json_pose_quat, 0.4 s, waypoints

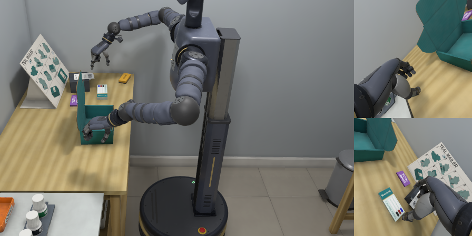R 500 -398 974, 0 0 -100, 85 53 0, 57, tips 15 -3 124, 15 96 126, 6 44 74, -10 40 66, -22 39 59. L 452 280 964, 20 -7 -98, -92 33 -21, 39, tips 15 -20 125, 21 -74 125, 5 -74 125, -13 -75 122, -28 -76 109. Base. Camera 287 1528 1880, -11 -83 -54, -99 8 7
{"right": {"position": [0.500, -0.398, 0.974], "rotation": [0.001, -0.486, -0.874, 0.001], "gripper": 0.057, "thumb": [0.015, -0.003, 0.124], "index": [0.015, 0.096, 0.126], "middle": [0.006, 0.044, 0.074], "ring": [-0.010, 0.040, 0.066], "little": [-0.022, 0.039, 0.059]}, "left": {"position": [0.452, 0.280, 0.964], "rotation": [0.059, -0.572, 0.814, -0.086], "gripper": 0.039, "thumb": [0.015, -0.020, 0.125], "index": [0.021, -0.074, 0.125], "middle": [0.005, -0.074, 0.125], "ring": [-0.013, -0.075, 0.122], "little": [-0.028, -0.076, 0.109]}, "base": [0.000, 0.000, 0.000]}

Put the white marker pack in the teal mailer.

{"right": {"gripper": 0.092, "thumb": [0.015, -0.011, 0.123], "index": [0.022, 0.106, 0.125], "middle": [0.004, 0.098, 0.126], "ring": [-0.014, 0.098, 0.123], "little": [-0.027, 0.076, 0.109]}, "left": {"position": [0.451, 0.280, 0.964], "index": [0.021, -0.075, 0.125], "middle": [0.004, -0.075, 0.125], "little": [-0.028, -0.077, 0.109]}}
